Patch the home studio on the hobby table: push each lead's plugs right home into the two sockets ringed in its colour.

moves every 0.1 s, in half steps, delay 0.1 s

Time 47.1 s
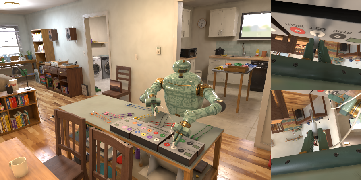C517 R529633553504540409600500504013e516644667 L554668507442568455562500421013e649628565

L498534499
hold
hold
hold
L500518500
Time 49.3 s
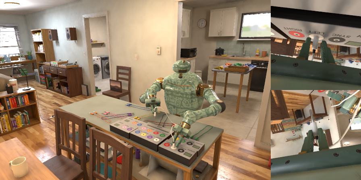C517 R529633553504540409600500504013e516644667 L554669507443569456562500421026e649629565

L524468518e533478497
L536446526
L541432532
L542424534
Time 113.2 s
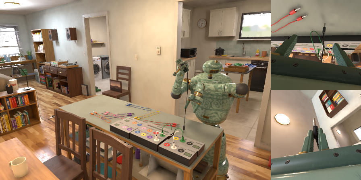C517 R577549565471479406550580467013e587627644 L604647595449582473543497410076e686595563

L497514486483530494481
L498518482479532496500
L497522479478532498500
L494526480479532499500
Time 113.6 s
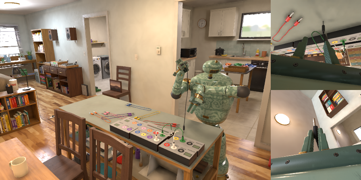C517 R577549565471480406550580467013e587627644 L603651592447580473522482404042e687600561

L492526478478532500500
L492526476479532503500
L491528477481532504500
L491530477480532506500
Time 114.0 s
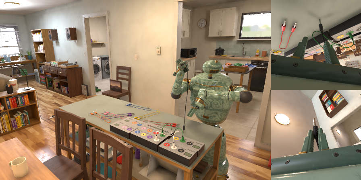C517 R577549565471479406550580467013e587627644 L601657586440575474499467406042e690608557

R501498503 L489530476480532509500
L487532475481532511500
L486532477482532512500
L485534479482532512500
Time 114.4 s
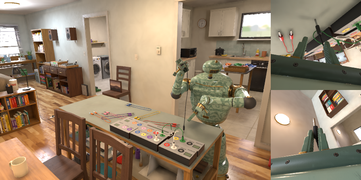C517 R577549565471480406550580467013e587627644 L598664581429568479479452414042e696618554

L483534479483532515500
L481534481486532517500
L478536483487530516500
L471540486492522512500
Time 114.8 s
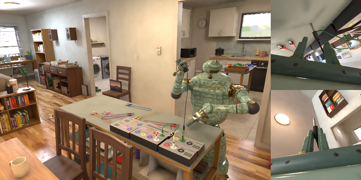C517 R577549565471480406550580467013e587627644 L594672576419557490466440427042e703628552

L467540493496512507500
L471528500
L480514506
L488504507
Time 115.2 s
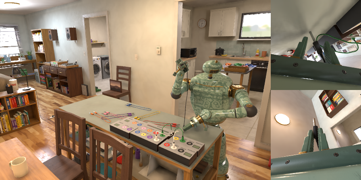C517 R577549565471480406550580467013e587627644 L587679575416554495463436432042e701634553

hold
hold
hold
hold
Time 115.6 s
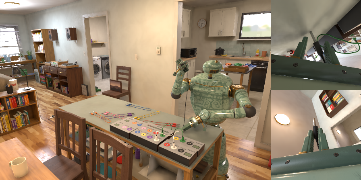C517 R577549565471479406550580467013e587627644 L586680575416554495463436432042e699635554

L500496500508494491500e488478500
L498494499516486482500
L498492499519482479500
L500494500519482479500
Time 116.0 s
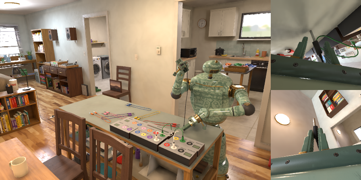C517 R577549565471479406550580467013e587627644 L586679575421561494463445425042e696631554

L501494498519482479500e471456508
L498494499520482477500
L497494501520482477500
L499494502520484477500
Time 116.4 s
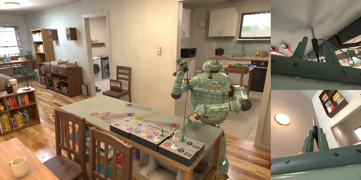C517 R577549565471479406550580467013e587627644 L586678575433574495467463413042e690622556

L502492501519484479500
L502492501519482479500
L501492503520482477500
L500492504519484479500
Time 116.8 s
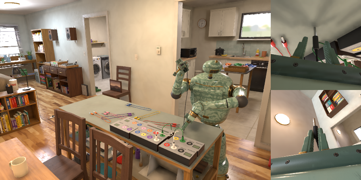C517 R577549565471479406550580467013e587627644 L586677575447585499474482405042e685617558

L501494503512490489500
hold
hold
hold
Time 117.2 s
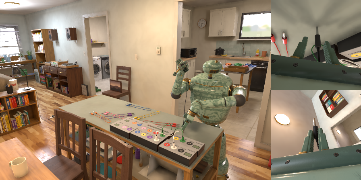C517 R577549565471479406550580467013e587627644 L586676576453588502478491403042e681615560

hold
hold
hold
L498504496516500498500
L495508492528498497460
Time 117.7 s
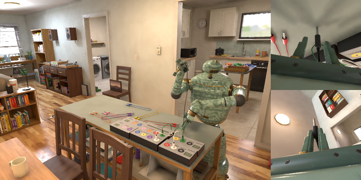C517 R577549565471479406550580467013e587627644 L586676576453588503478492403042e681615560

L497506493520498499460
L498500499507500500475
hold
hold
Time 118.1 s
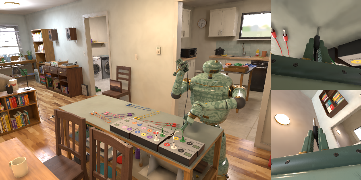C517 R577549565471479406550580467013e587627644 L585677574454588514479505402012e681620560

hold
hold
hold
R500502504 L503496499500498500500
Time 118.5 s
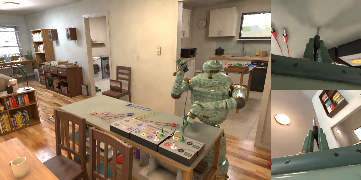C517 R577549565471479406550580467013e587627644 L585677575454588514479505402012e681620560

R490514512501496498500 L506480494500494500500
R476530525505492496500e485528512 L513458487499488502500
R467552540510490492500 L527438472498480503500
R461572549515488488500 L543428459498476503500e554444483
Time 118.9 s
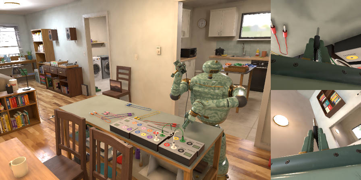C517 R574554568474482405553580471013e585631646 L587671572453587511485504401012e683617559

R464586548519486486500 L554428449498476503500
R465592547524488482500 L559434445499476502500
R469594544526492479500 L564440441499476502500
R476594541529496478500 L567442441499476502500
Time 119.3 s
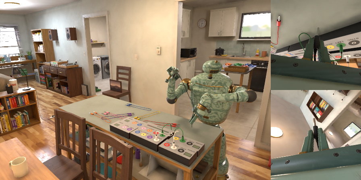C517 R565573579482499402564576487013e579642653 L599657561449586500504502400012e696606555

R478590538530500476500e487528527 L568444439498476503500
R480584535529502474500e490522522 L566448438498476503500
R484578532529504474500e488516523 L567450436499476502500
R485574531528508475500e485512524 L569450437499476502500
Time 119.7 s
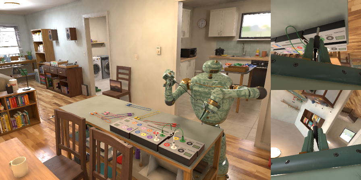C517 R561593587483523404577563502013e576649659 L613645547448585490522501402012e712601554

R487568527526510474500e486510522 L569450437498476503500
R488564526526512474500e484506521 L570452436498474503500
R489558524525512476500e484502521 L567456436496472502500
R492554523524514475500 L561460442496470502500
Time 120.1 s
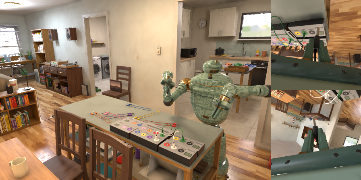C517 R558608593482544412588547505013e573652664 L628635533449583479540501408012e726598554

R493552522522514474500 L544472462498476503500
R494550520522516474500 L522486481498484503500
R494544520522518474500 L507494493499492502500
R495538518519518474500 L503498499500496500500
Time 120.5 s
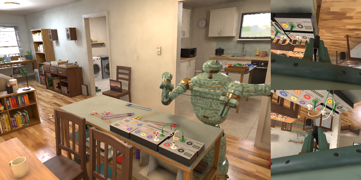C517 R556619597482561423596529500013e569652670 L636630526451582470553501415012e733597556

R496534517519518474500e468476534 L502498501
R500530514519518474500e467468536
R500524514519518474500
R502518511515518476500
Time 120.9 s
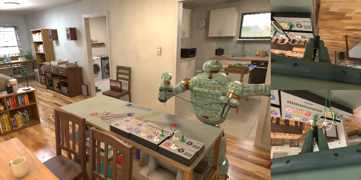C517 R555627601485574435599511489013e563647677 L636630526451582469554501416012e733597556

R502512508512516482500
R500504504508510488500
R501498503504504493500
hold
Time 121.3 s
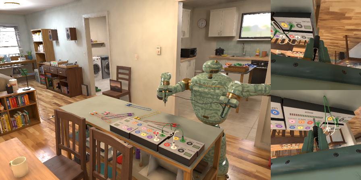C517 R555629602488581443598500479013e560641680 L636630526451582469554501416012e733597556

hold
hold
hold
hold
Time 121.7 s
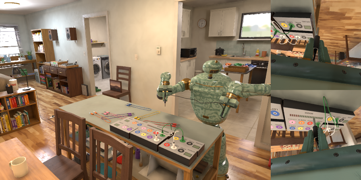C517 R555629602488581443598499479013e559640680 L636630526451582469554501416012e733597556

hold
hold
hold
hold
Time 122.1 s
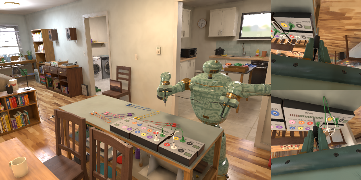C517 R555629602488581443598500479013e559640680 L636630526451582469554501416012e733597556

B501502498
B504506494
B507511488
B510517483
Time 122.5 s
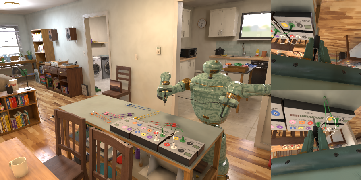C517 R554629602487581443597500478013e560640680 L635629525451582470553501415012e732597554

B514522478
B516526473
B518529470
B519531468
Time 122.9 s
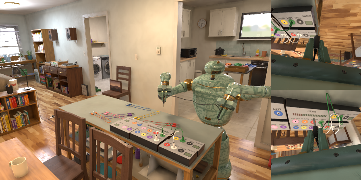C517 R551629601483581444596500471013e562640678 L626630518449582474547501412012e726597542

B520531468
B520531468
B519529470
B517526473
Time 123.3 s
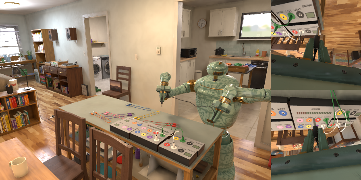C517 R547629600478581446592500462013e565640675 L613630510446582479538501408012e715597524

B514523476
B511519481
B508514486
B505508492
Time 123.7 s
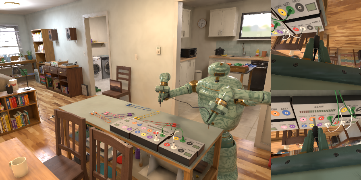C517 R544629599474581448590500456013e568640673 L604630505445582482532501405012e706597511

hold
hold
hold
hold
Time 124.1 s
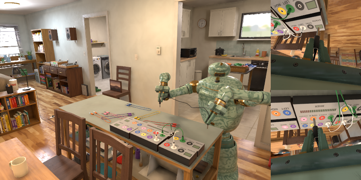C517 R544629599474581448589500455013e568640673 L603630505445582483531501405012e704597509

hold
hold
hold
hold
R512498482500496500500
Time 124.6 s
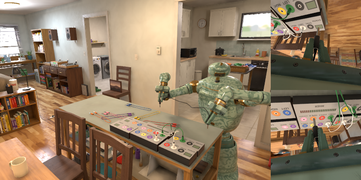C517 R544629599474581448589500455013e568640673 L603630504445582483531501405012e704597509

R525498461500494500500
R539498437500492500500e510496447
R548500419500492500500e517496430
R552498412500492500500e523492424
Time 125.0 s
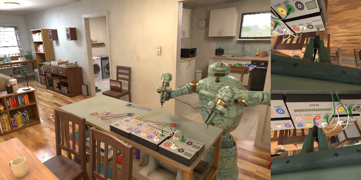C517 R549629591476582447591500458013e569639666 L603630504445582483531501405012e704597509

R553498411500492500500e527492422
R552498412500492500500e531492422
R552500412500494500500e536492426 L497498501
R553500411500494500500e541488429 L479496499
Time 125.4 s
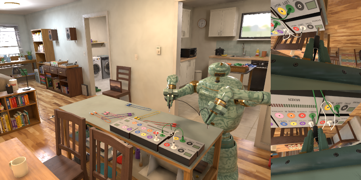C517 R560629571480582447593500464013e575637650 L603630504445582483531501405012e704597509

R552500412500492500500e545486431 L458496494
R550502411498492499500 L430498490
R551504409498492499500 L408496488498500499500
R551504409499492502500 L399496487498500499500
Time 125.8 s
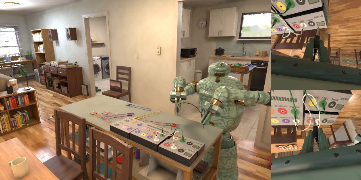C517 R571630552483583447595500469013e584634634 L594629503445582483531501405012e695596510

R553504411499492502500 L401500488
R552512412500490500500e546456458 L406512487499500502500
R548524419500488500500e537454472 L413526487498500499500
R524554444497492501500e520492484 L439556491
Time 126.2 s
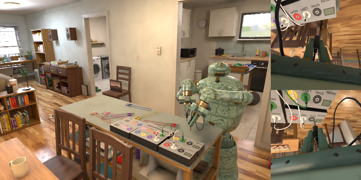C517 R582632532486583447597500475013e595625622 L573631500447583484531501405012e672597518

R504582472e504538498 L468582494
R498598482498498499500e501556503 L483596494
R496594483e503548502 L488592497
R498572489 L491570499
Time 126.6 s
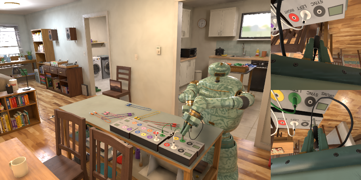C517 R585648523488583446598500479013e598629620 L563647498447583483531500405012e663606522

R499544494 L494544498
R501520498 L497520501
R502506501
L502498501
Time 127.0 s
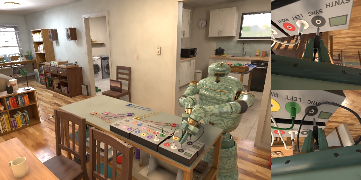C517 R584659521488583445598500479013e599634621 L561658498447583483531500405012e661612522

hold
hold
R495510504497500501500 L501508503
R493522507 L500516504
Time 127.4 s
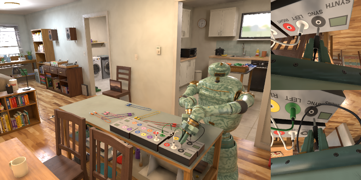C517 R584659522488583445598500479013e599635621 L561659498447583483531500405012e661612522

R494524506497500501500 L498516503
R499516502 L501512503501500498500
R502512501 L502510501
R502512501 L502508501
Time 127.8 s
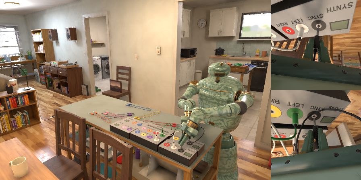C517 R583664522488582444598500479013e598639623 L561662498448584483531500405012e661614522

R502514501 L502510501
R501514503 L502512501
hold
R499502502 L502504501
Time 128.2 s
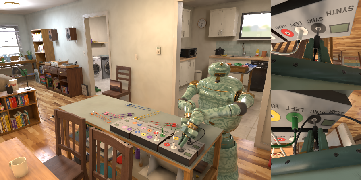C517 R583667522488582444598500479013e598641623 L561665498448583483531500405012e661615522

hold
hold
R500510500 L502510501e499498502
R500522500 L499522502
R498526499 L499524502
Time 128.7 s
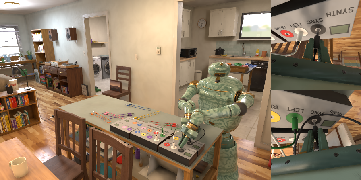C517 R583668522488582444598500479013e598641623 L561666498447583483531500405012e660615522

R499530497 L497530501
R498534499 L497532501
R498538499 L497536501
R498544499 L497544501501502498500
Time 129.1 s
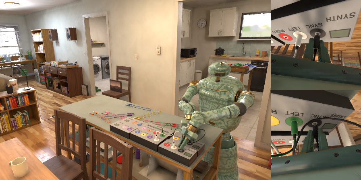C517 R583671522487581442598501479013e598643623 L561668498447583483531500405012e660617522

R497546501 L497542501
R497530501 L497532501
hold
hold
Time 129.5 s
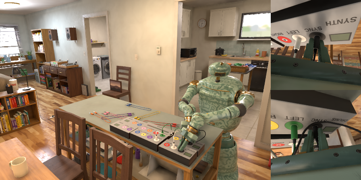C517 R584674522487580442598501479013e599645624 L561671498446583483531500405012e660619522

L497530501
R500520500 L499520502
R503508499 L500508500
R502502501 L502502501
R503496502 L502496501
